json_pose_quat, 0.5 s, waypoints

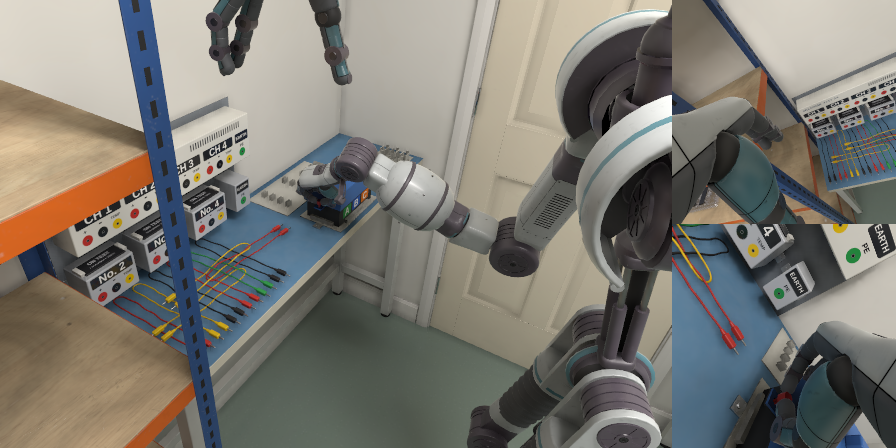R 614 -408 881, 0 -43 -90, 99 -15 7, 1, tips 25 42 133, 28 70 135, 9 56 78. L 495 152 1451, 0 0 -100, -100 0 0, 119, tips 21 14 152, 30 -130 154, 6 -130 154. Base. Camera 273 730 1651, 20 -79 -58, -96 -28 4
{"right": {"position": [0.614, -0.408, 0.881], "rotation": [0.166, 0.747, 0.629, -0.141], "gripper": 0.001, "thumb": [0.025, 0.042, 0.133], "index": [0.028, 0.070, 0.135], "middle": [0.009, 0.056, 0.078]}, "left": {"position": [0.495, 0.152, 1.451], "rotation": [0.002, 0.707, -0.707, -0.001], "gripper": 0.119, "thumb": [0.021, 0.014, 0.152], "index": [0.030, -0.130, 0.154], "middle": [0.006, -0.130, 0.154]}, "base": [0.000, 0.000, 0.000]}

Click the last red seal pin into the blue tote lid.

{"right": {"position": [0.614, -0.408, 0.869], "rotation": [0.165, 0.746, 0.629, -0.142], "gripper": 0.000, "thumb": [0.029, 0.067, 0.119], "index": [0.032, 0.046, 0.120], "middle": [0.009, 0.056, 0.079]}, "left": {"position": [0.495, 0.151, 1.451], "thumb": [0.021, 0.013, 0.152]}}
